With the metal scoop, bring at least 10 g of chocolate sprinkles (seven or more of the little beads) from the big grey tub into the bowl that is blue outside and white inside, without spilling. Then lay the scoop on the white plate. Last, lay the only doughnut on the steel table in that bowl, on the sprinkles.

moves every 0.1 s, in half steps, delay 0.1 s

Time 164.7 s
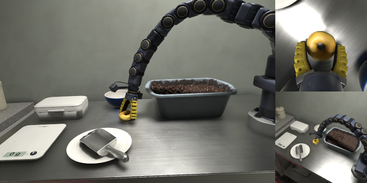C516 R484574424475596484445500584060e525486425

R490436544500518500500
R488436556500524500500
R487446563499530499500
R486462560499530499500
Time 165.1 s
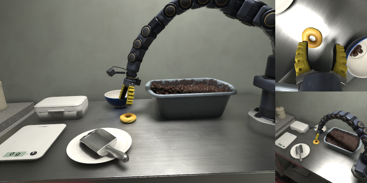C516 R482560433473596488457500590055e528477429

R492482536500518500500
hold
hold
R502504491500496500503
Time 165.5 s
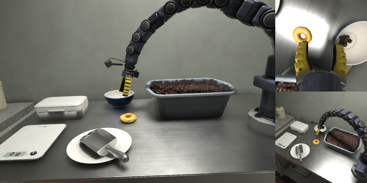C516 R480555441472596491471500596054e529475433

R506510481500490500516
R514520464500480500500
R518530449500472500511
R520538445500472500500
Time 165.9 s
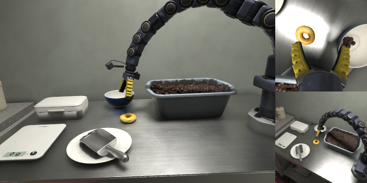C516 R482557437473596489463500593071e529475431

R517542451500476500503
R511546467500482500500
R505552480500490500500
R501550490500496500500
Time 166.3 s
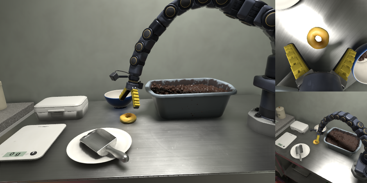C516 R485566427475596484447500585085e527480427

R497544495
R494538497
R493530496
R493520496
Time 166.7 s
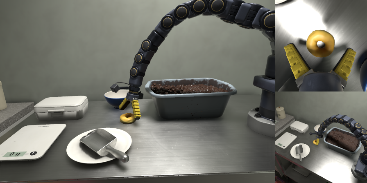C516 R485576425476596484445501584085e525489427

R497512497
R500506500
R500502500500500500463
hold
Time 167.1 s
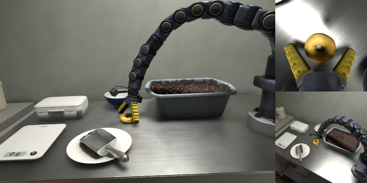C516 R484579424476596484445500584085e524491427

hold
hold
hold
hold
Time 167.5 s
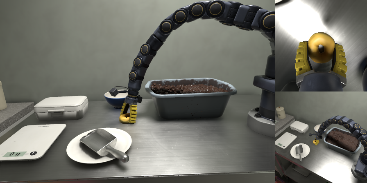C516 R484579424475596484445500584052e524491427

R500496500
R500488500
R501474501
R500462503
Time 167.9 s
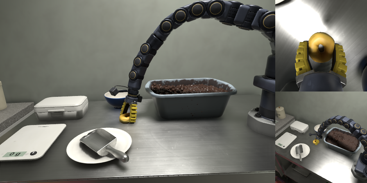C516 R484578424475596484445500584052e524490426

R495448514500506500500
R493438529500512500500
R490432544500520500500
R487432553500526500500
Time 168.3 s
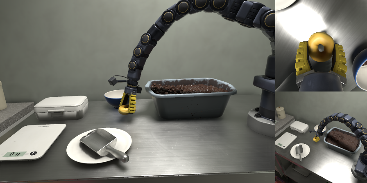C516 R483568428475596485449500586052e526482428

R486444560500528500500
R487460563500530500500
R488478562500532500500
R486490560500534500500
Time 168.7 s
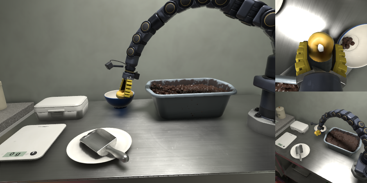C516 R480556440472596490468500595052e529475433

R486498560500534500500
R485500562501534501500
R486504560500532500500
R488508559500528500500
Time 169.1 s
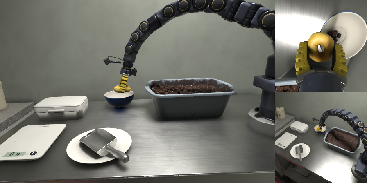C516 R477554454471596498494500600052e529478440

R490510556501520501500
R490514547501512501500
R493514532
R495510520
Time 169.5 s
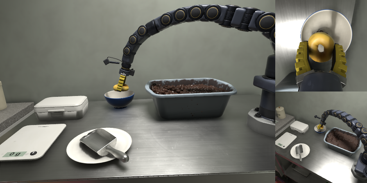C516 R475557465471596503509500600052e528485446

R499506510
R500504503
hold
R500500500
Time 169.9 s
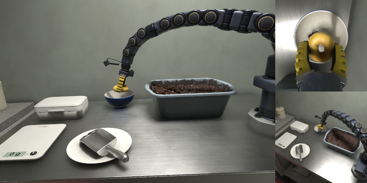C516 R474558468471596503510500600052e528488447

R500500500
R499510499
R499524499
R496540499
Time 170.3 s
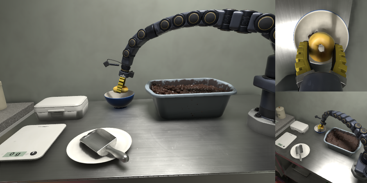C516 R474560468471596503510500600052e527488447

R496550499
R496548499
R497542500
R497528500
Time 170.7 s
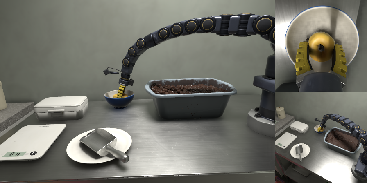C516 R473570468471596503510500600052e526497448

R499518499500500500515
hold
hold
hold
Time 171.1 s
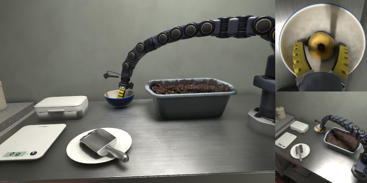C516 R473573468471596503510500600067e525501448

R500502500
hold
hold
hold
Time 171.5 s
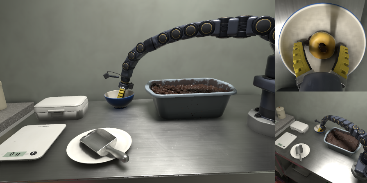C516 R473573468471596503510500600067e525501448

hold
hold
hold
hold
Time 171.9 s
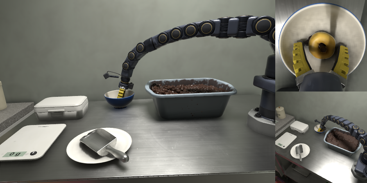C516 R473573468471596503510500600067e525501448

hold
hold
hold
hold
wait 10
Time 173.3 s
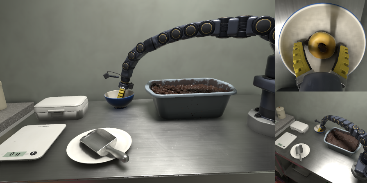C516 R473573468471596503510500600067e525501448

hold
hold
hold
hold
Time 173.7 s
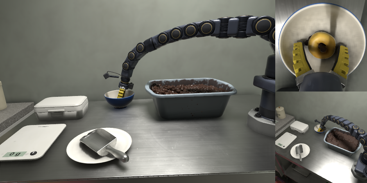C516 R473573468471596503510500600067e525501448

hold
hold
hold
hold
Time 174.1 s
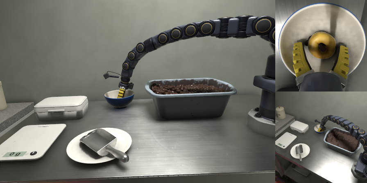C516 R473573468471596503510500600067e525501448

hold
hold
hold
hold
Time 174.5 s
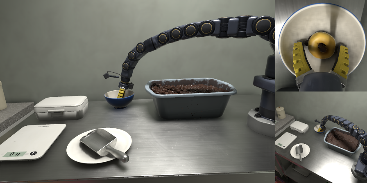C516 R473573468471596503510500600067e525501448

hold
hold
R501492499
R503482500
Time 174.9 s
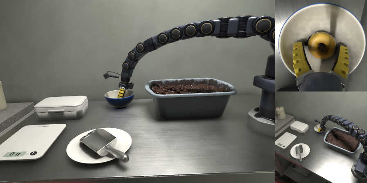C516 R473573468471596503510500600067e525501448

R506468500
R508454500500500500503
R513438498
R518430498499500499508
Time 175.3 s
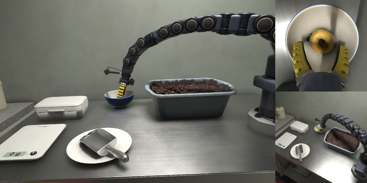C516 R474567468471596503510500600070e526494447

R524422497
R527420497500500500507
R530424497
R525430499
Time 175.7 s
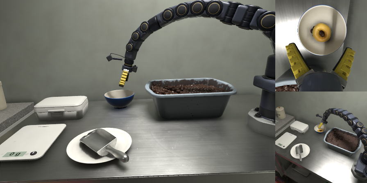C516 R479550467471596503510500600085e531478446

R520450499
R511466499
R506486500
hold
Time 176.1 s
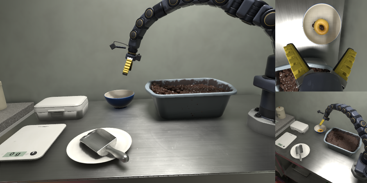C516 R483539467470595503510500600086e536467445

hold
hold
hold
hold
hold
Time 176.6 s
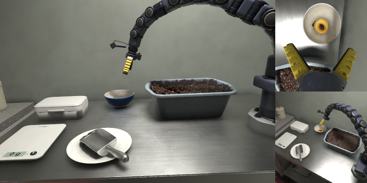C516 R483538467471596503510500600086e536467445

hold
hold
hold
hold
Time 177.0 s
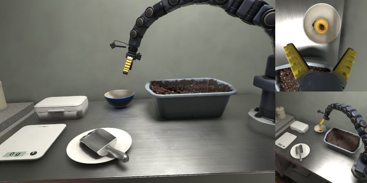C516 R483538467471596503510500600086e536467445

hold
hold
hold
hold
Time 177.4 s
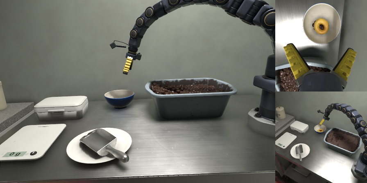C516 R483538467471596503510500600086e536467445

hold
hold
hold
hold
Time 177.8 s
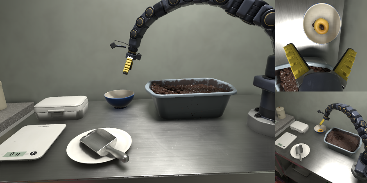C516 R483538467471596503510500600086e536467445

hold
hold
hold
hold
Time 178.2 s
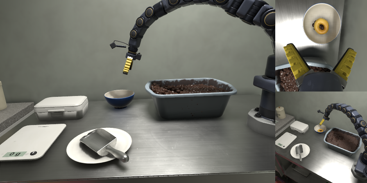C516 R483538467471596503510500600086e536467445

hold
hold
hold
hold
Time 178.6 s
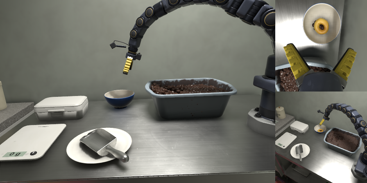C516 R483538467471596503510500600086e536467445

hold
hold
hold
hold
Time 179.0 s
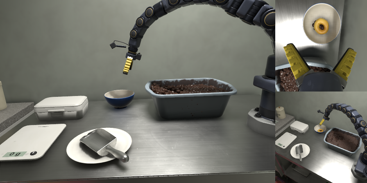C516 R483538467471596503510500600086e536467445

done
